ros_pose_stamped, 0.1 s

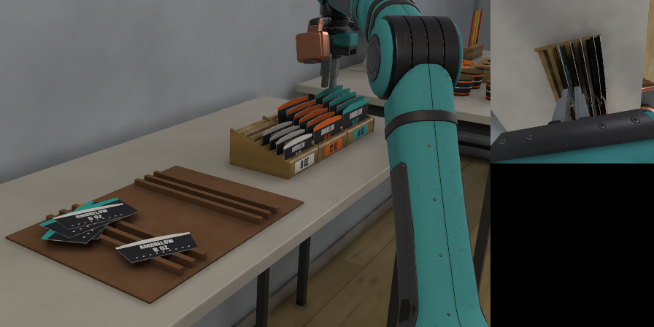R 566 -720 122, 0 0 -100, -100 6 0, 10. Camera 16 602 430, 48 -81 -34, -86 -51 2
pose: {position: {x: 0.5659, y: -0.7203, z: 0.1221}, orientation: {x: 0.684, y: -0.730, z: 0.001, w: 0.002}}
gripper: {position: 0.0100}

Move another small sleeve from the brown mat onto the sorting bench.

pose: {position: {x: 0.5617, y: -0.6580, z: 0.1356}, orientation: {x: 0.671, y: -0.741, z: 0.000, w: 0.002}}
